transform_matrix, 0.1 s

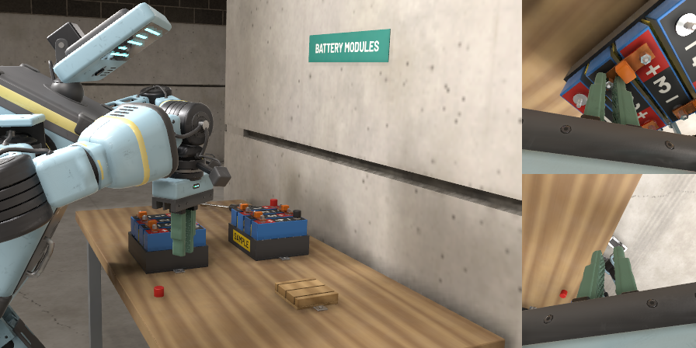R 368 -386 198, -1 0 -100, -57 -82 0, 13. L 370 196 118, -1 0 -100, -57 -82 0, 10. Base. Camera 366 -1360 495, 13 98 -17, 99 -13 3
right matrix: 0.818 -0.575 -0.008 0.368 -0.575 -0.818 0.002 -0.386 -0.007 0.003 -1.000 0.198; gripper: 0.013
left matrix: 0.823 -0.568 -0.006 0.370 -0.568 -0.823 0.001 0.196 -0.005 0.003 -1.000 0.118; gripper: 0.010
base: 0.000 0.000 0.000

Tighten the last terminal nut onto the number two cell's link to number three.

right matrix: 0.818 -0.575 -0.008 0.368 -0.575 -0.818 0.002 -0.386 -0.008 0.003 -1.000 0.198
left matrix: 0.818 -0.575 -0.006 0.370 -0.575 -0.818 0.001 0.197 -0.006 0.002 -1.000 0.118; gripper: 0.000
